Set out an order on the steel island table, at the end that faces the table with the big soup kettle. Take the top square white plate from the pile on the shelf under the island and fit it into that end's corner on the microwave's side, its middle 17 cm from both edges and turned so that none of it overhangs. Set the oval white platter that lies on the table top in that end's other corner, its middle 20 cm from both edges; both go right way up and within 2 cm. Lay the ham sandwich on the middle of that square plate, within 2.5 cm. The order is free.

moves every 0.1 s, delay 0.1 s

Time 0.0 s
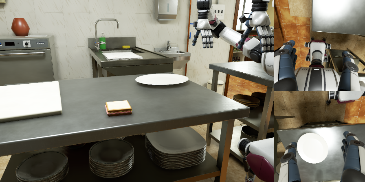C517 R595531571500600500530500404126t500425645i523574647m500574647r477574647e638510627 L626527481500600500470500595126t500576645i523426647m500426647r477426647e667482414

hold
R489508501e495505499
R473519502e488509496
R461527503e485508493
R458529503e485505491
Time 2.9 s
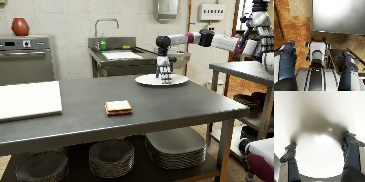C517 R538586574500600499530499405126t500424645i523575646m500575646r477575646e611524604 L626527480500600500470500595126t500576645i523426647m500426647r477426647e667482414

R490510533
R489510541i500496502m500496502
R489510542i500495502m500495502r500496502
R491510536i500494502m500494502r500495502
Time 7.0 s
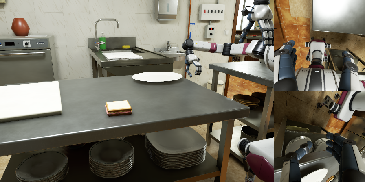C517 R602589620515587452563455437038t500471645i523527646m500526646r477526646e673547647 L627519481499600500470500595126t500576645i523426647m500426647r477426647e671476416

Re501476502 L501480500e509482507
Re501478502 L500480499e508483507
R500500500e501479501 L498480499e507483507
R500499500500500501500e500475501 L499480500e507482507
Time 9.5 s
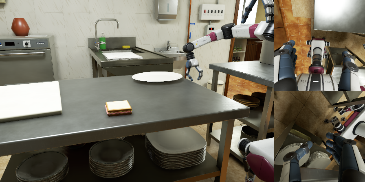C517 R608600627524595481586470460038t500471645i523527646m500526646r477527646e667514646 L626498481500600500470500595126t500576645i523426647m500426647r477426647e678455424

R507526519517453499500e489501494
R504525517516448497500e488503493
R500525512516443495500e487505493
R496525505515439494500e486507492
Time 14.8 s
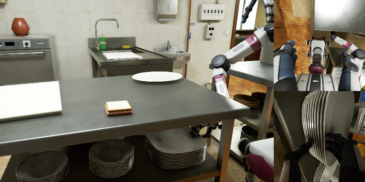C517 R587656517428566478437425481041t500471645i523531647m500530647r477531647e636565589 L626498481500600500470500595126t500576645i523426647m500426647r477426647e678455424

R516504505i500494499r500493500
R517505506i500492499m500495499r500491499
R515505506i500491499m500494499
R513504504i500490498m500493499r500489498
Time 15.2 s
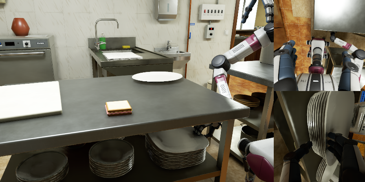C517 R591656519428566478437425481042t500471645i523532647m500531647r477533648e637565591 L626498481500600500470500595126t500576645i523426647m500426647r477426647e678455424

R509504503i500489498m500492499r500488498
Ri500488498m500491499r500487498
Ri500488498r500487498
Rm500491498r500486497
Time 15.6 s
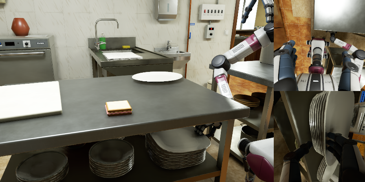C517 R593656519428566478437425481041t500471645i523530647m500529647r477531648e638565592 L626498481500600500470500595126t500576645i523426647m500426647r477426647e678455424

R500500500500500500500i500488497r500486497
R500497500499500502500i500488497m500491498
R502494500498500505500i500489497r500487496
R503493500498500509500r500490497
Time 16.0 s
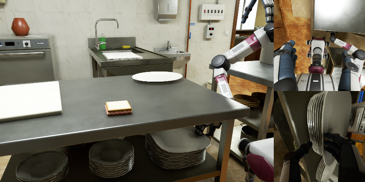C517 R592655519427565477438424481036t500471645i523525646m500525646r477526647e638565592 L626498481500600500470500595126t500576645i523426647m500426647r477426647e678455424

R501494500497500513500i500495499m500501500
R500496500496500514500i500503501m500505501r500498500
R500497500496500512500i500504502m500502501r500503502
R500499500497500508500t500505500i500499502m500497501r500499502
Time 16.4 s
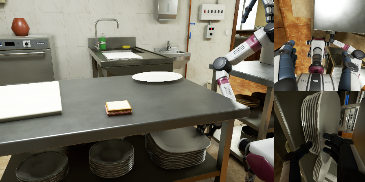C517 R593652519417549474453413485035t500471645i523520645m500523646r477517644e641569592 L626498481500600500470500595126t500576645i523426647m500426647r477426647e678455424

R500500499r500499502
R500501500500500501500i500496500m500495500r500497501
Rt500504500i500495500m500495500r500496500
Rt500504500i500495500m500495500r500495500
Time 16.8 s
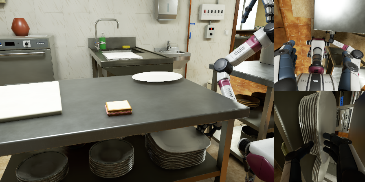C517 R592652519414544473458410487026t500475645i523518647m500519647r477517647e642571591 L626498481500600500470500595126t500576645i523426647m500426647r477426647e678455424

Rt500504500i500495500m500495500r500495500
Rt500504500i500495500m500495500r500495500
Rt500504500i500495500m500495500r500495500
Rt500504500i500495500m500495500r500495500
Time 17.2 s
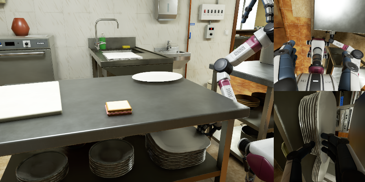C517 R592652519414544473458410487017t500479645i523513647m500514647r477512647e642571591 L626498481500600500470500595126t500576645i523426647m500426647r477426647e678455424

Rt500504500i500495500m500495500r500500499
Rt500504501i500499500m500495500
Rt500504501m500494500r500501500
R500501501t500505500m500498499
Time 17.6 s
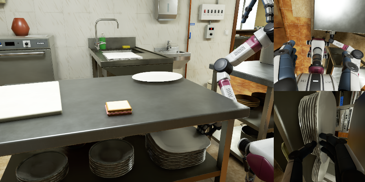C517 R592652519414544473458410487007t500484645i523510647m500508647r477511646e642571591 L626498481500600500470500595126t500576645i523426647m500426647r477426647e678455424

Rt500506499m500499499
Rt500506500
Rt500505500
Rt500502499i500497499m500497499r500497499
Rt500514493i500490496m500490496r500490496
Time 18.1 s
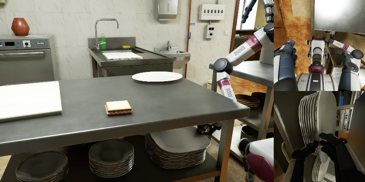C517 R592652519414544473458410487001t500490645i523510647m500508647r477510647e642571591 L626498481500600500470500595126t500576645i523426647m500426647r477426647e678455424

Rt500525484i500483492m500483492r500484492
Rt500530479i500480490m500480490r500482491
Rt500529480i500482491m500482491r500483492
Ri500481491m500481490
R501497500500500500500t500529481m500481491
R502491501500500501500e502499506
R505487502500500502500
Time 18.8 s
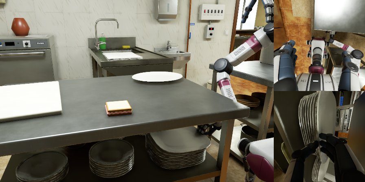C517 R592652519414544473458410487000t500491644i523508646m500507646r477509646e642570591 L626498481500600500470500595126t500576645i523426647m500426647r477426647e678455424

R510487503
R516489504
R521492506
R526495508
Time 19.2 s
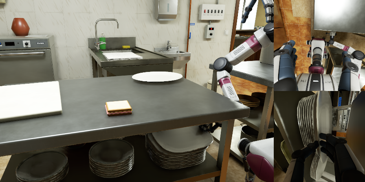C517 R596647520413542473460409487000t500491644i523508646m500507646r477509646e643569595 L626498481500600500470500595126t500576645i523426647m500426647r477426647e678455424

R527498509
R524501507t500516492i500491496m500490496r500491497e510505508
R518502505t500499500i500499500m500499500r500499500
R511502503499500501500t500498500i500501500m500501500r500501500
